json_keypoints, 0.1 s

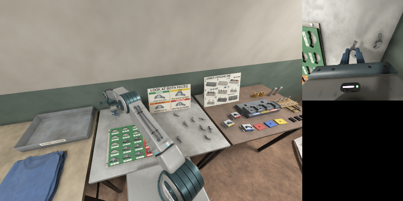R 675 294 55, -4 2 -100, 98 19 -4, 19. Base. Camera 4 131 788, 71 -18 -68, -24 -97 0
{"arm": {"points": [680.1, 292.4, 175.2, 655.7, 290.6, 56.0, 694.4, 298.0, 54.5]}, "base": [0.0, 0.0, 0.000]}

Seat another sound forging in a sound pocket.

{"arm": {"points": [676.6, 286.0, 210.4, 649.4, 291.2, 93.2, 668.5, 296.9, 90.7]}}
